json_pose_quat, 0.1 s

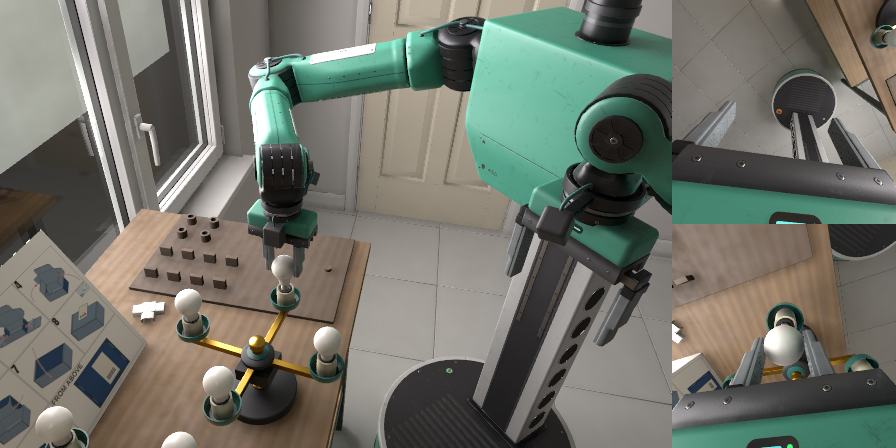R 525 -177 210, 0 0 -100, -62 78 0, 44. L 411 253 443, 0 0 -100, 0 -100 0, 110. Base. Camera 850 454 840, -45 -66 -60, -84 54 4
{"right": {"position": [0.525, -0.177, 0.210], "rotation": [0.000, -0.328, 0.945, 0.001], "gripper": 0.044}, "left": {"position": [0.411, 0.253, 0.443], "rotation": [0.000, -1.000, 0.000, 0.001], "gripper": 0.110}, "base": [0.000, 0.000, 0.000]}

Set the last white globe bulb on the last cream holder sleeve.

{"right": {"position": [0.525, -0.174, 0.203], "gripper": 0.040}}
